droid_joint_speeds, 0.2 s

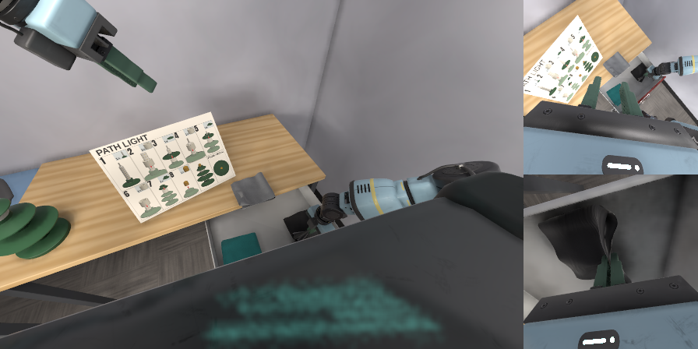R joints 67 56 -110 98 60 -40 -40, 336 -319 711, 7 12 -99, -99 -10 -8, 3. L joints 108 33 -58 104 -89 93 26, 454 83 1318, 39 -41 -83, -73 -68 -1, 35. Torso joints 511. Base. Head -17 49. Camera 96 -23 1434, 63 -19 -75, -29 -96 0

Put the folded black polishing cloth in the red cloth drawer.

[-0.13, 0.03, 0.02, 0.03, -0.33, 0.14, 0.21, 1.00, 0.00, 0.00, 0.00, 0.00, 0.00, 0.00, 0.00, 0.69, 0.000, 0.000, 0.000, 0.00, 0.00, 0.00]
